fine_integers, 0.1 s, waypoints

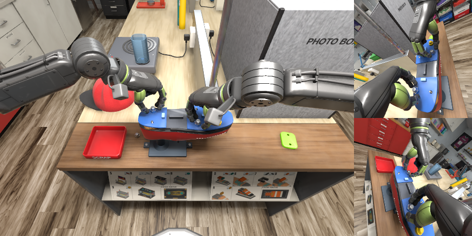R 414 -64 1009, 2 2 -100, 74 67 3, 24, tips 15 27 125, 24 66 126, 6 67 125, -10 40 66, -21 39 59. L 467 75 1010, 0 -3 -100, -53 85 -2, 24, tips 15 -28 124, 24 -66 126, 6 -66 126, -10 -40 63, -21 -39 57. Base. Head 0 50. Camera 100 0 1398, 64 0 -77, 0 -100 0
41357,-6394,100904,12660,28594,442,2413,1500,2744,12450,2352,6633,12572,638,6682,12494,-962,4036,6556,-2112,3894,5916,46665,7485,100974,8639,-30165,417,2366,1492,-2751,12391,2383,-6624,12554,648,-6611,12566,-995,-4030,6309,-2139,-3907,5706,0,0,0,-9,8724

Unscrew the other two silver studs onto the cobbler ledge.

41319,-6234,100621,22235,21891,351,2442,1486,2754,12450,2355,6620,12573,637,6666,12488,-965,4040,6594,-2076,3900,5903,46773,7587,100664,-2915,-31158,599,2274,1504,-2728,12394,2378,-6615,12556,651,-6602,12571,-995,-4030,6509,-2124,-3906,5953,-9,5,6,76,8689
